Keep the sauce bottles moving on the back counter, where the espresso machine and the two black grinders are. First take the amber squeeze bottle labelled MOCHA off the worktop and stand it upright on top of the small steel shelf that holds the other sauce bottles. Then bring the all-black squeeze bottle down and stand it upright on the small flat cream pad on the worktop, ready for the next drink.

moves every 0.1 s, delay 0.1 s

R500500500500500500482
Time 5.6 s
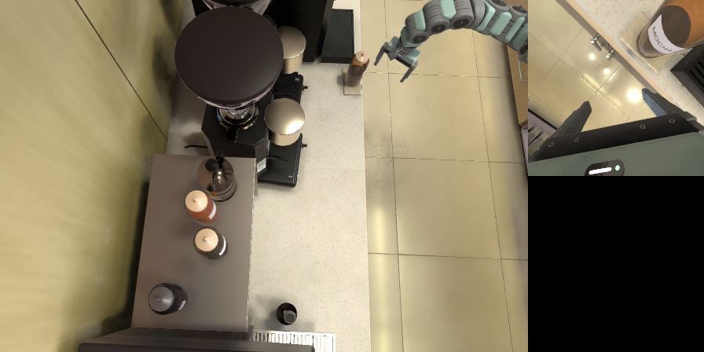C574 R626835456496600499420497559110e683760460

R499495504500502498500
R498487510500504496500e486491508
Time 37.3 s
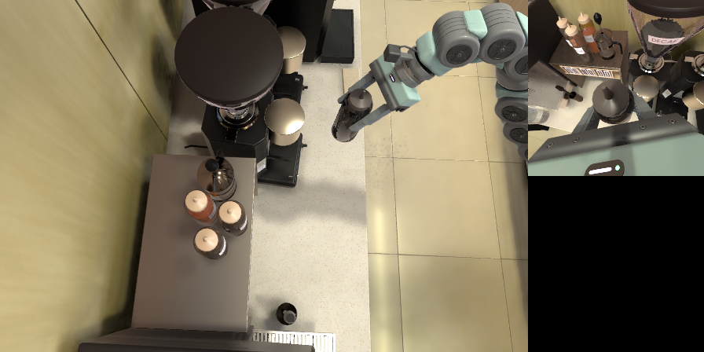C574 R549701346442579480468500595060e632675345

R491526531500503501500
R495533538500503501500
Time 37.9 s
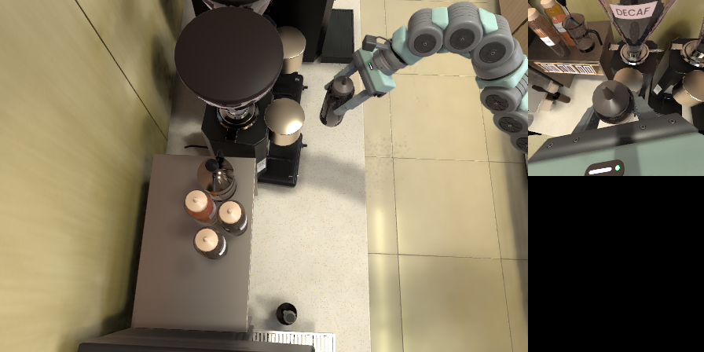C574 R546722368441579482472500596060e634688359

R511537540e514537541
R514538540e518540545
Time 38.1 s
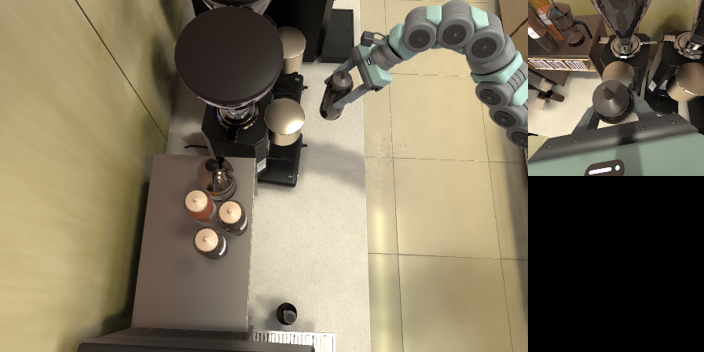C574 R548730376441579483472500596060e637696367

R515538538e518534538
R517538538e518527530
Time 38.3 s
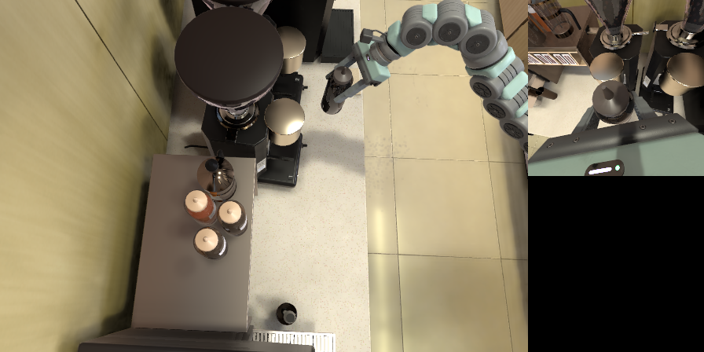C574 R550737382441579484473499596060e639700372

R517536538499501500500
R518537539500502500500
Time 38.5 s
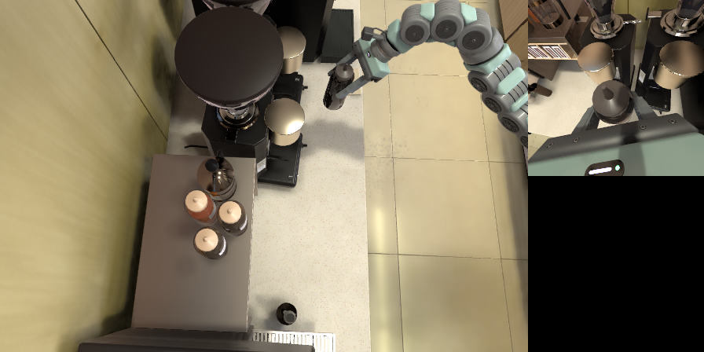C574 R554747392441579483472500596060e644709381

R517536538501502500500
R518535538501502500500
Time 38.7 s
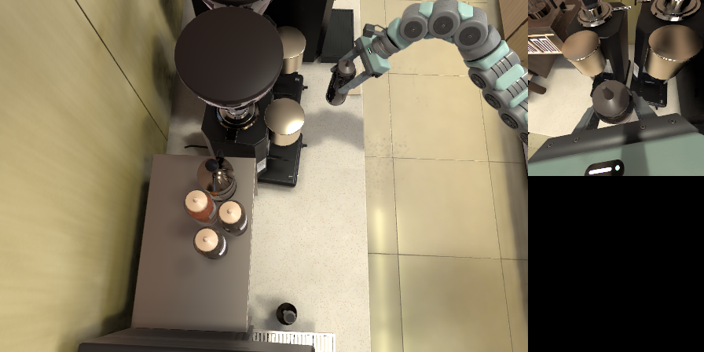C574 R558756400440579484474500597060e647713385

R519536538500503500500
R520537539500504500500e516521520
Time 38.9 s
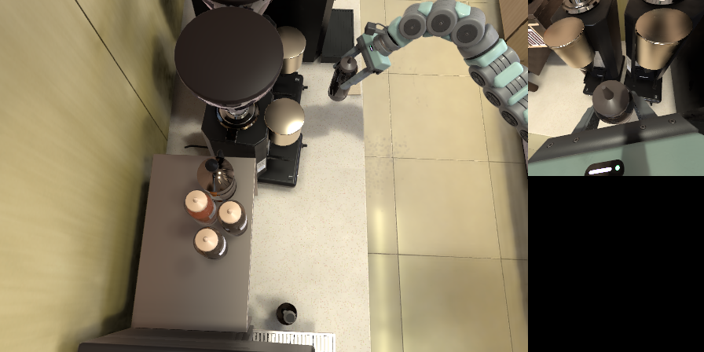C574 R561764408440579485475500597060e650717389

R521536538500505500500
R522535538501506500500
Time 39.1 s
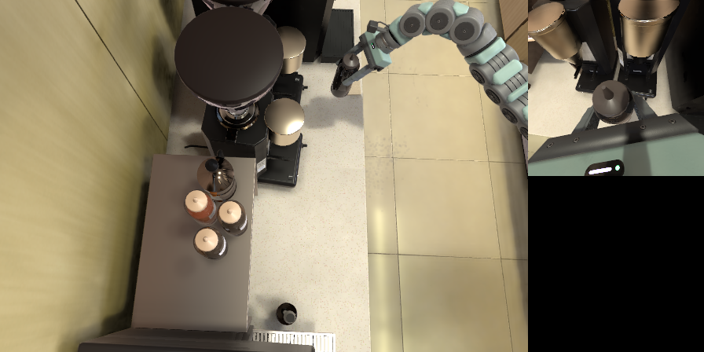C574 R566772416440579486478501598060e654722393

R521534537501506500500
R522535537500507499500
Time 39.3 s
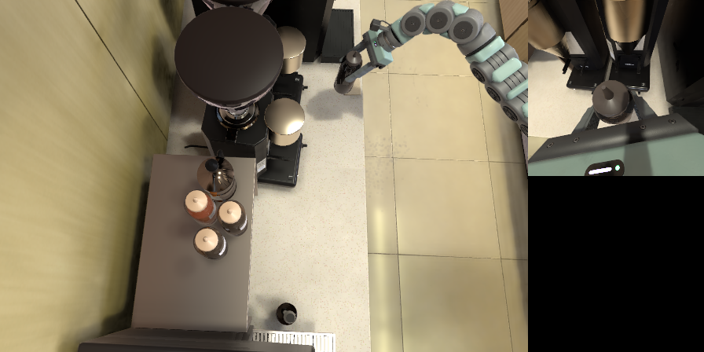C574 R570780424439578489482500598060e657726396

R524535538500508500500
R524533537501508500500e514516513
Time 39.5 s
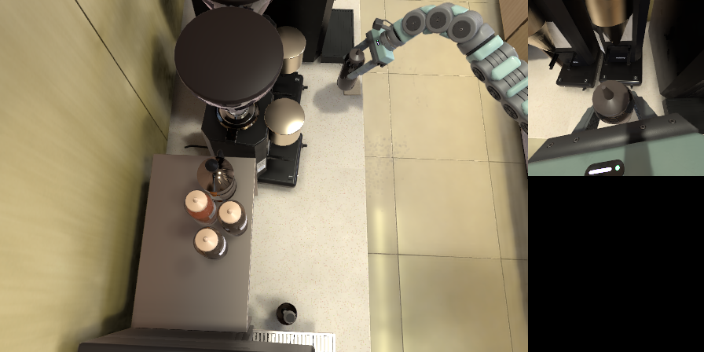C574 R575788432439579492487501599060e659729399

R524533535500508499500e512514514
R519531532500507500500
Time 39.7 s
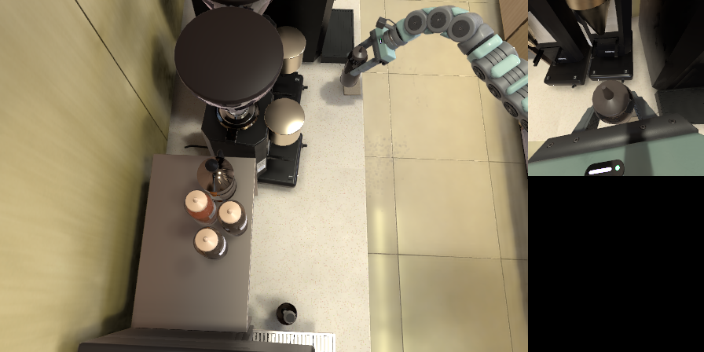C574 R580796439438579495493500600060e661732402

R517529527501506500500
R513529519501505500500
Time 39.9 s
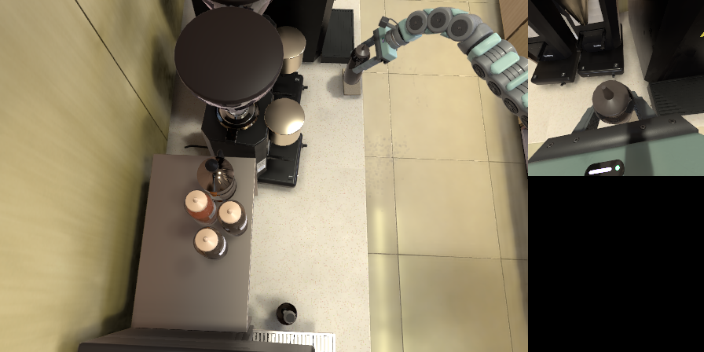C574 R584803446438578498498501600060e663735404

R508527513500503500500
R503522507
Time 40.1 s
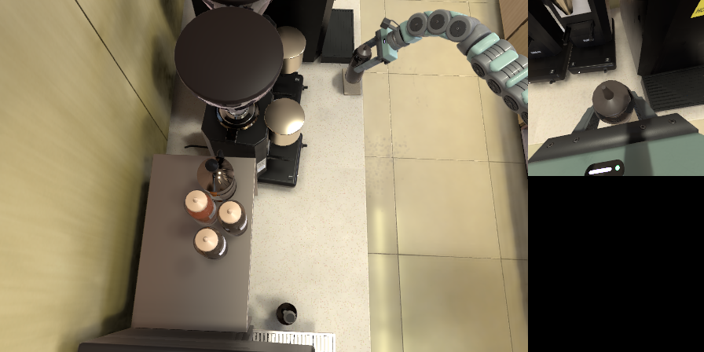C574 R586810449438578500501500600060e663737406

R501518504
R500514500
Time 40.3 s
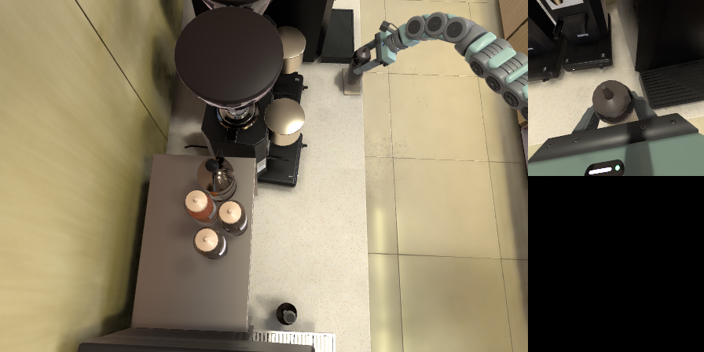C574 R587815450438578500501501600060e663738408

R501509502
R501504501
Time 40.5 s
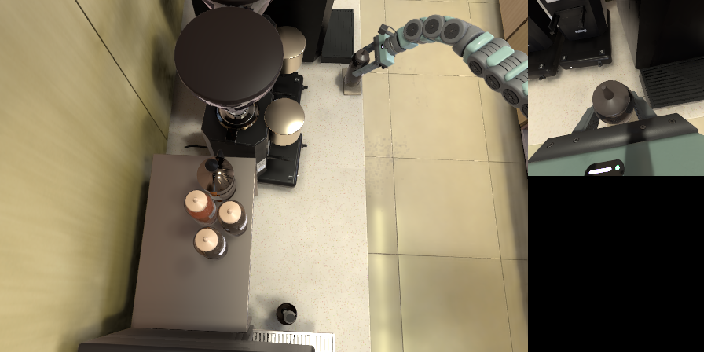C574 R586818450438578500501500600060e662739409

hold
hold
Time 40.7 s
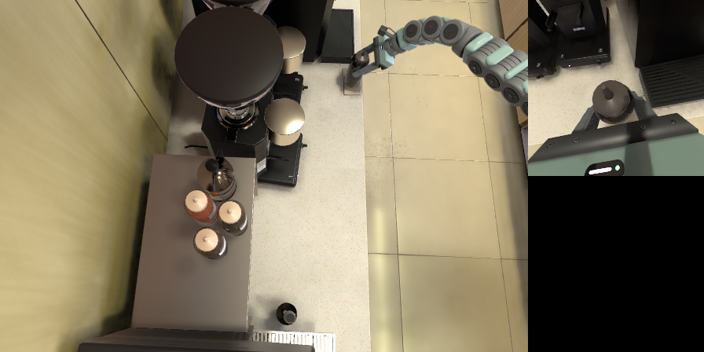C574 R587819450438579501501500600060e663739409

hold
R500499500500501500500
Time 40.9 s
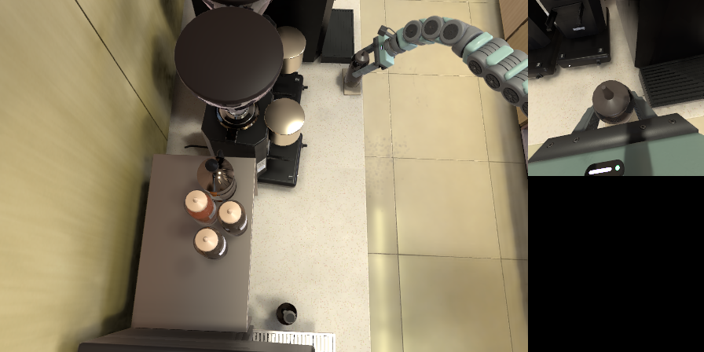C574 R587819450438579501501500600060e663739409

R499500500500501500535
R499500500500500500500
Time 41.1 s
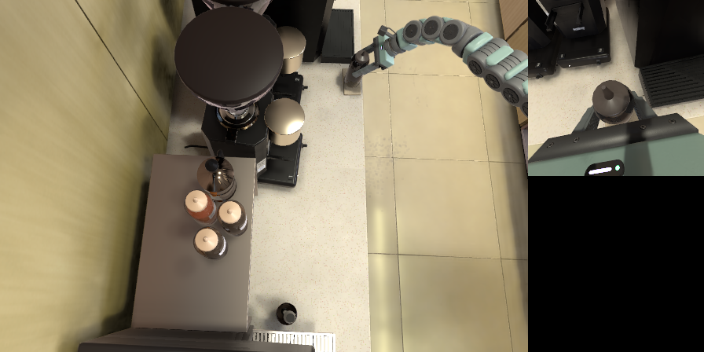C574 R587819450438579502502500600060e662739408

hold
hold
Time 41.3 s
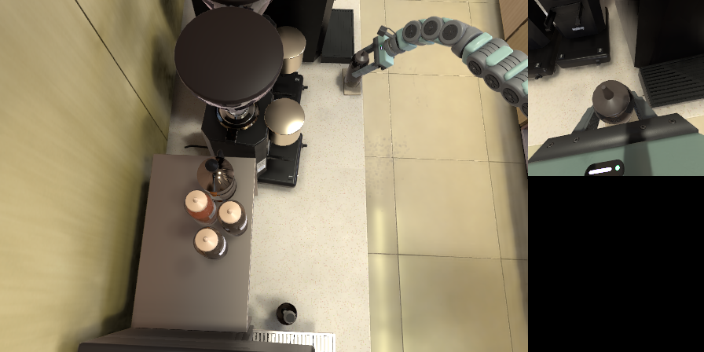C574 R587819450438579501502500600060e662739408

hold
hold
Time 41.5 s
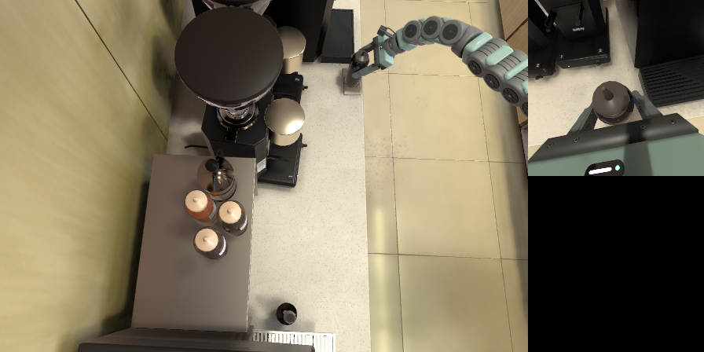C574 R586819450438579501502500600079e662739408

hold
hold
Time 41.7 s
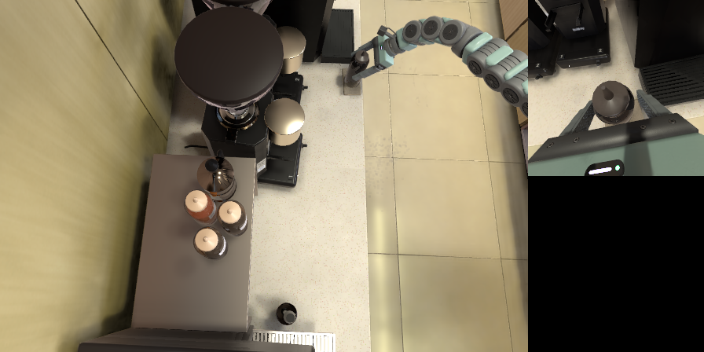C574 R587819450438579501502500600095e662739408

R504497500500500500515e505504497
R510490500e512507494
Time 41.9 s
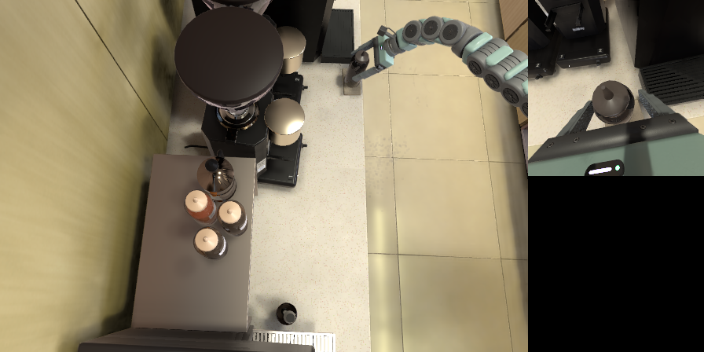C574 R587819450438579501502500600095e663740408

R518481500e521506492
R523471500e529503494
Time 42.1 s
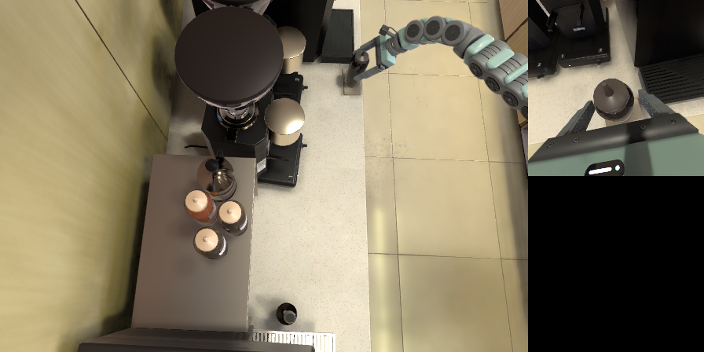C574 R590816450438579501502500600095e667741406

R530467499e537500497
R533463499e541495502
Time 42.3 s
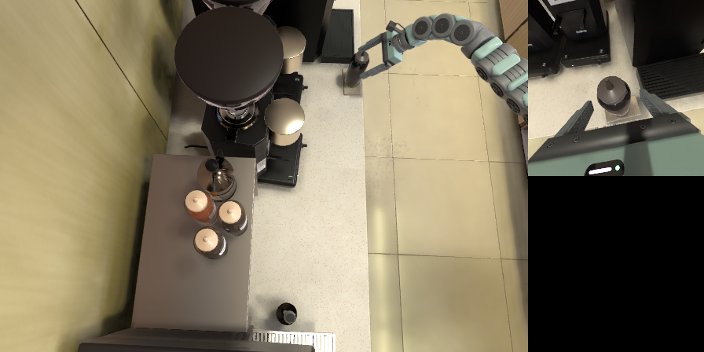C574 R595810450438579502502500600109e675741405

R531462500e543493507
R528466499e541495512
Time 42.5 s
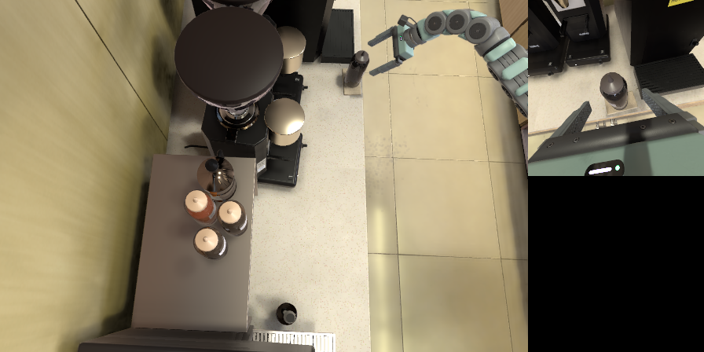C574 R602801450439579502502499600110e685740406

R523474499e535499512
R517481499e525501512
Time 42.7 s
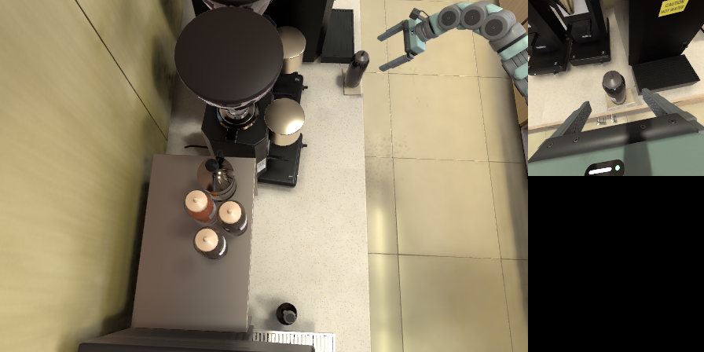C574 R608794450439579502502499600110e693739408

R511488500e516502508
R505494501
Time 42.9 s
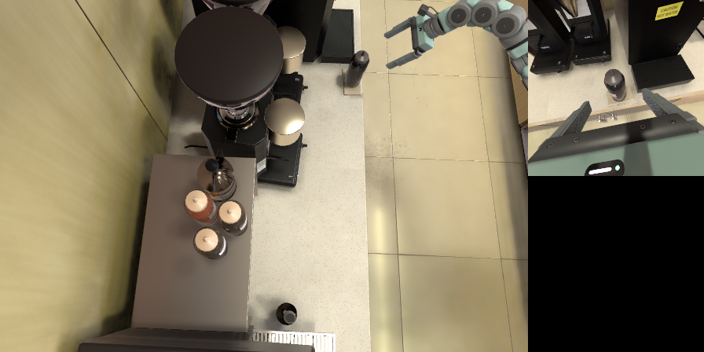C574 R611791450439579502502499600110e696740410

hold
R500499501
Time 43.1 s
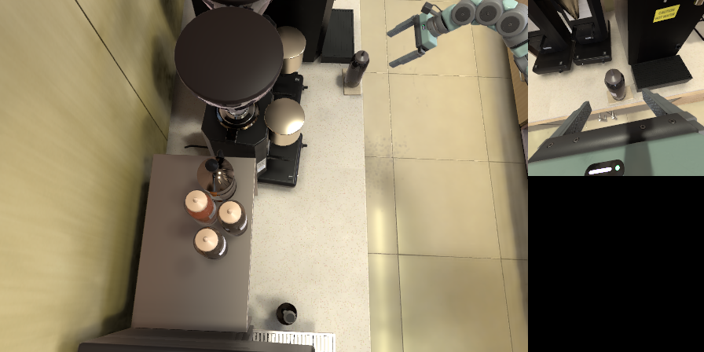C574 R612790450438579502502499600110e697740410

hold
hold
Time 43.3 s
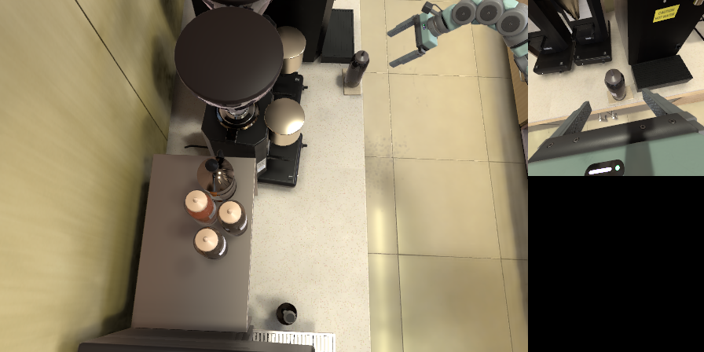C574 R612790450438579501502500600110e697740411

hold
hold
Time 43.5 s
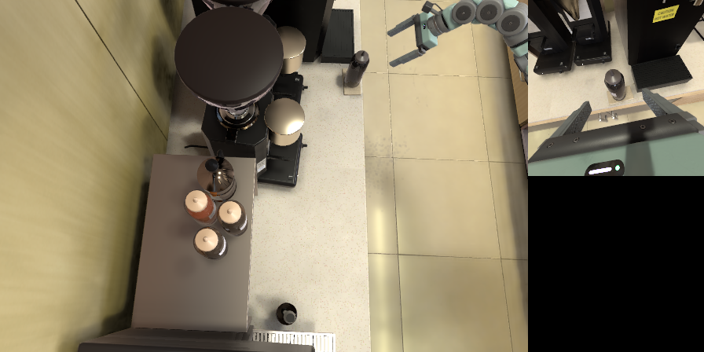C574 R612790450438579501502500600110e697740411

hold
hold
